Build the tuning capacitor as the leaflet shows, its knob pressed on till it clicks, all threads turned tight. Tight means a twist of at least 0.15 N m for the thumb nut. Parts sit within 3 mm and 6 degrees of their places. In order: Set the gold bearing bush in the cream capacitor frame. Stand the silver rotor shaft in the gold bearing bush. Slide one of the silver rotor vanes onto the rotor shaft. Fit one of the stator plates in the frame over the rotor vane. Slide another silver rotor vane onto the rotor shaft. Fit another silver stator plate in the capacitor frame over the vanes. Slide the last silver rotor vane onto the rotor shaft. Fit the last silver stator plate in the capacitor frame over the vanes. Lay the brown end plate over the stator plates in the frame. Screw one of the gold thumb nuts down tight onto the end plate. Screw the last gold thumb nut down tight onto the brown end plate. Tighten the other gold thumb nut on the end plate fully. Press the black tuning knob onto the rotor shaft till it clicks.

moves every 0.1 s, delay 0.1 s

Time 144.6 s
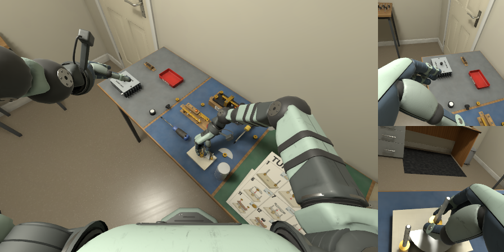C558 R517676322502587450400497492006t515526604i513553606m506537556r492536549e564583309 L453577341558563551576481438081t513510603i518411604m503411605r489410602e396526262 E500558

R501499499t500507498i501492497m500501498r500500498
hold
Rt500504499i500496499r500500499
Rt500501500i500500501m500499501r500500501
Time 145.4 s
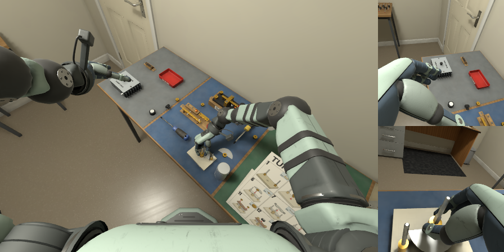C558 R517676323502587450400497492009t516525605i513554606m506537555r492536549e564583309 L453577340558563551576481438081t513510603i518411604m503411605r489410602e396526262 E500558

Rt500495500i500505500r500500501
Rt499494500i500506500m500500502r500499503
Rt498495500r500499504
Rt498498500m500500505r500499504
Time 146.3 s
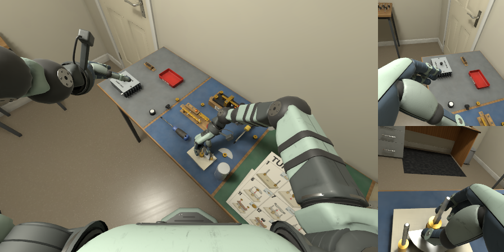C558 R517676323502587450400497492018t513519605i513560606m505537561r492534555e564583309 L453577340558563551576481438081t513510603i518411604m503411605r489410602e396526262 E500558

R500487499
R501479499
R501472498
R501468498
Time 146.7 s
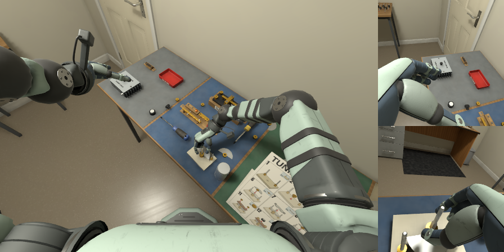C558 R517669323502587450400497493018t513519605i513560606m505537562r492534555e565575310 L453577340558563551576481438081t513510603i518411604m503411605r489410602e396526262 E500558

R500469498
R500476498
R501488499
R501497499
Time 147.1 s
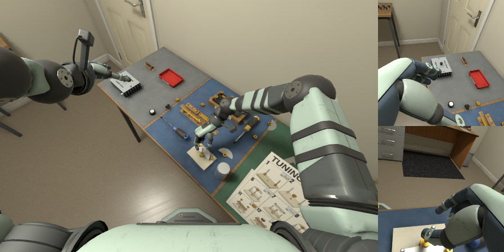C558 R517659322502587450400498492018t513519605i513560606m505537562r492534555e567567310 L453577340558563552576481438081t513510603i518411604m503411605r489410602e396526262 E500558

hold
hold
R501489499500504500500
R503480500500509501500
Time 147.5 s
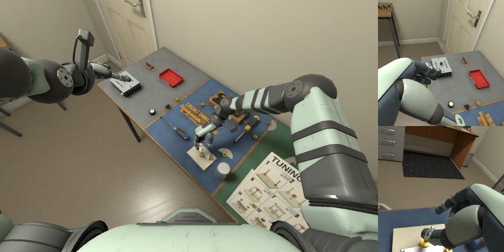C558 R517658322501587450400498494018t513519605i513560606m505537562r492534555e568565309 L453577340558563551576481438081t513510603i518411604m503411605r489410602e396526261 E500558

R506476501500515501500
R508479502499518501500e529484491
R510480504499519502500
R512482505499519502500
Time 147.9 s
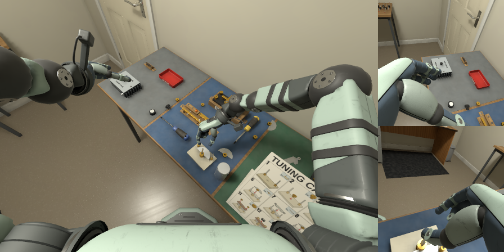C558 R519649324488586450402496518018t513519605i513560606m505537562r492534555e579558306 L453577340558563552576481438081t513510603i518411604m503411605r489410602e396526262 E500558

R513483505500519502500
R514484505500520501500
R514484506500520501500
R515485507500519501500
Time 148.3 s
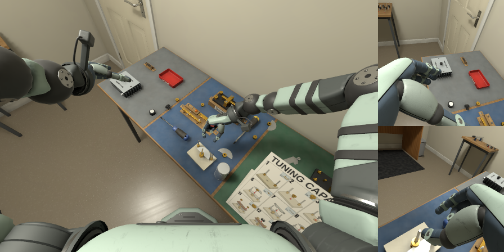C558 R524643327473586456411494545018t513519605i513560606m505537562r492534555e590552300 L453577340558563551576481438081t513510603i518411604m503411605r489410602e396526262 E500558

R515486507500519502500
R515486507500519502500
R515486506500519501500
R516487506500519501500
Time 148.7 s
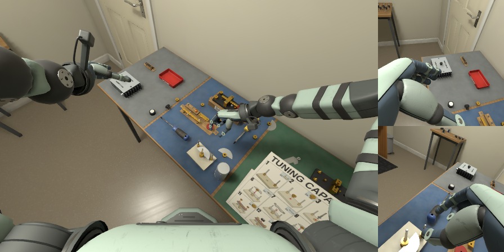C558 R530637331460585465426493567018t513519605i513560606m505537562r492534555e599548293 L453577341558563551576481438081t513510603i518411604m503411605r489410602e396526262 E500558

R516487506501519501500
R515487507501520501500
R515487507501520501500
R515487507501519501500
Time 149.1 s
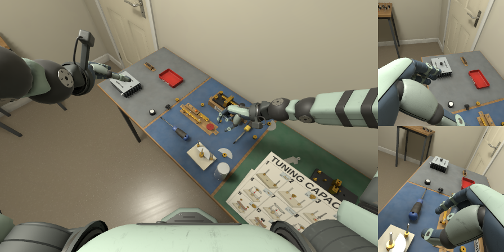C558 R536632334451584479449491585018t513519605i513560606m505537562r492534555e606546285 L453577341558563551576481438081t513510603i518411604m503411605r489410602e396526262 E500558

R514487507501519501500
R514487507501519501500
R515487506501519501500
R514486506501519501500
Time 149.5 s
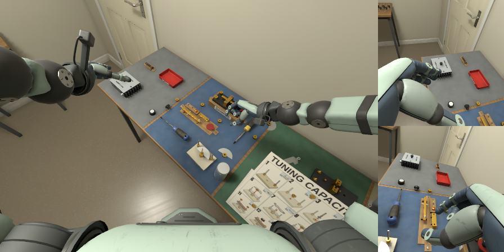C558 R541627338446584492470490595018t513519605i513560606m505537562r492534555e610544280 L453577341558563551576481438081t513510603i518411604m503411605r489410602e396526262 E500558

R514486506501519501500
R514486507501520500500
R514487507501520500500e503495491
R514487506502519500500
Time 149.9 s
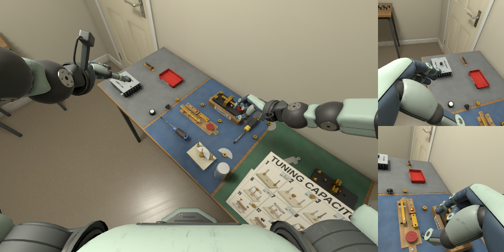C558 R548621342446584511502488599018t513519605i513560606m505537562r492534555e613541273 L453577341558563551576481438081t513510603i518411604m503411605r489410602e396526262 E500558

R513486506502519500500
R513486506501519500500
R513486507501519500500
R513487507501519500500
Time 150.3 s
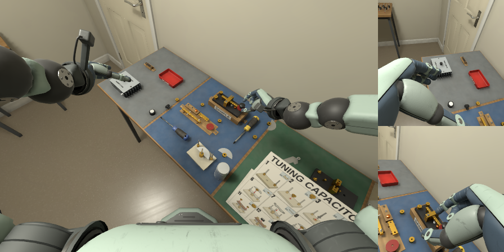C558 R554616346451583527528486595018t513519605i513560606m505537562r492534555e611536271 L453577341558563551576481438081t513510603i518411604m503411605r489410602e396526262 E500558

R513487507501520499500
R512487507501520499500
R512487507501519499500
R512487507501519500500
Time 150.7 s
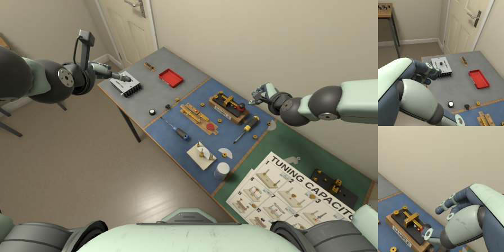C558 R560611349461583540553485583018t513519605i513560606m505537562r492534555e601526275 L453577341558563552576481438081t513510603i518411604m503411605r489410602e396526262 E500558

R513486507501520500500
R513486507501520500500
R513486507501520499500
R512488506501519499500
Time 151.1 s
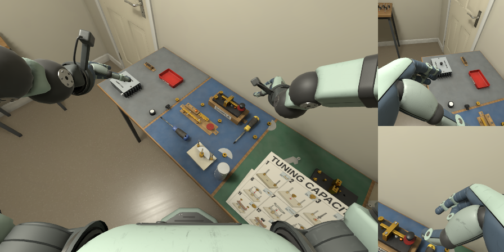C558 R566605353475583550574483565018t513519605i513560606m505537562r492534555e586518280 L453577341558563552576481438081t513510603i518411604m503411605r489410602e396526262 E500558

R507492504501512500500
R503497501500505500500
hold
hold
